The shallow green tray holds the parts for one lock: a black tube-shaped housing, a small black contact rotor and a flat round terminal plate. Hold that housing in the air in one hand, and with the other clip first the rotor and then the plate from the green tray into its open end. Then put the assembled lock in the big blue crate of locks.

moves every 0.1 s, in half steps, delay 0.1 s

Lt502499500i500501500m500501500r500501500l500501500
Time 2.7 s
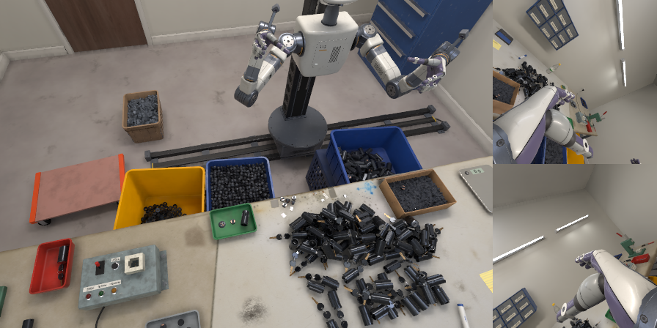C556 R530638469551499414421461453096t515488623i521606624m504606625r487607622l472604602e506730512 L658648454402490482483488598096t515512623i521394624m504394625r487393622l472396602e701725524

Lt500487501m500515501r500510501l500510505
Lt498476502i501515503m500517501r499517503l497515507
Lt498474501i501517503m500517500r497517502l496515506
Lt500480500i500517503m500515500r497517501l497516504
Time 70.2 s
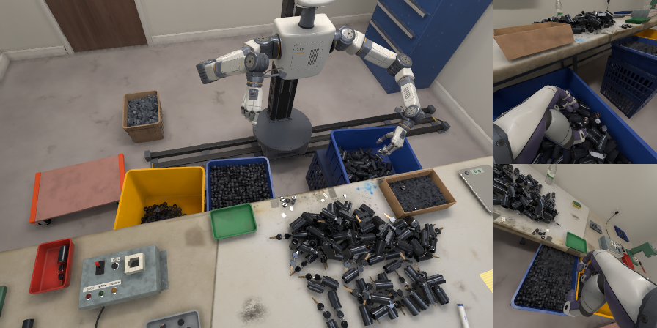C556 R514700443500600500486500401025t516519607i516575607m506544574r490541566l478539560e462695512 L681774466446584507513500599045t515483624i521424625m503423625r490464602l479462554e714724567

hold
hold
hold
hold
hold
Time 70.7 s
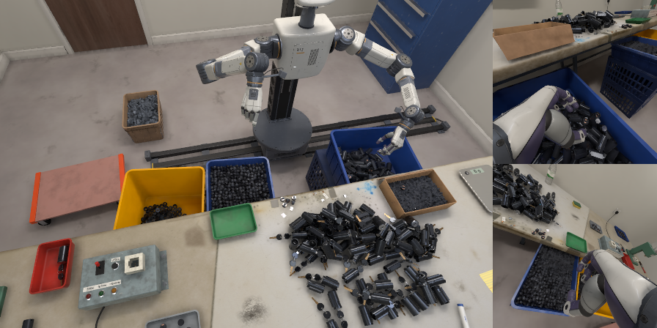C556 R514700443500600500486500401025t516519607i516575607m506544574r490541566l478539560e462695512 L681774466446584507513500599045t515483624i521424625m503423625r490464602l479462554e714724567

hold
hold
hold
hold
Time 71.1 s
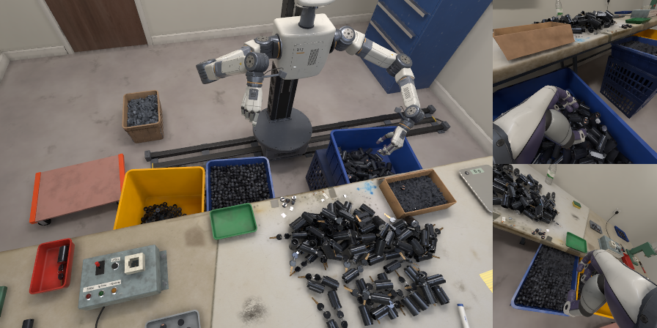C556 R514700443500600500486500401025t516519607i516575607m506544574r490541566l478539560e462695512 L681774466446584507513500599045t515483624i521424625m503423625r490464602l479462554e714724567

done
